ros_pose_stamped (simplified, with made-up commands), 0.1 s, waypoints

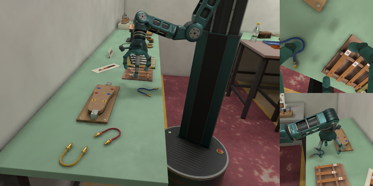R 333 -298 81, -2 -7 -100, -86 -50 5, 105, tips 0 -64 153, 51 29 153, -51 29 153. Base. Camera 1186 183 458, -78 -41 -46, -49 87 6
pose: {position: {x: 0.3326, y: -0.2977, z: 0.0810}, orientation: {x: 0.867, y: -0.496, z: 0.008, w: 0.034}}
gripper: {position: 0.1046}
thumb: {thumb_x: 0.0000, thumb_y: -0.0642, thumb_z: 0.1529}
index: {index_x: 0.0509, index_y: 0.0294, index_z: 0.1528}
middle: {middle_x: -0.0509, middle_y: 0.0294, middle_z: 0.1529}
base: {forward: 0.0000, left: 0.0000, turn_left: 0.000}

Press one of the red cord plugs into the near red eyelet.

pose: {position: {x: 0.3357, y: -0.2713, z: 0.0710}, orientation: {x: 0.869, y: -0.494, z: 0.010, w: 0.038}}
gripper: {position: 0.0927}
thumb: {thumb_x: 0.0000, thumb_y: -0.0583, thumb_z: 0.1529}
index: {index_x: 0.0435, index_y: 0.0259, index_z: 0.1528}
middle: {middle_x: -0.0444, middle_y: 0.0258, middle_z: 0.1529}
